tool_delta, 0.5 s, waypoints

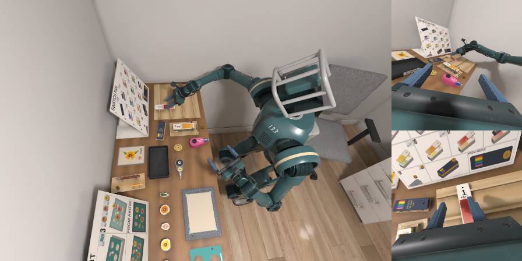R -114 931 823, -72 69 -9, -13 0 99, 51. L 176 818 412, -56 7 83, 82 -9 56, 110. Base. Camera 1004, 6 83 55, 100 -7 0

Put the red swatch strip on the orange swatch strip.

R501523512500501500500 L500500500 B500500500
